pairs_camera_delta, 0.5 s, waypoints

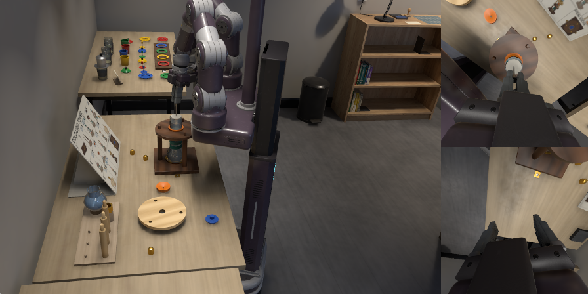R -159 -257 2050, -6 85 52, -83 25 -50, 78. L -190 -203 1809, -16 88 44, -63 -43 64, 11. Base. Camera 1103, 6 -85 -52

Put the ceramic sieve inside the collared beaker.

R: position x=+0 y=+0 z=+0 | L: position x=-3 y=+54 z=+33 rotation rx=-0.3 ry=+0.2 rz=+0.3 grip=-3 | base forward=+0 left=+0 turn_left=+0.0
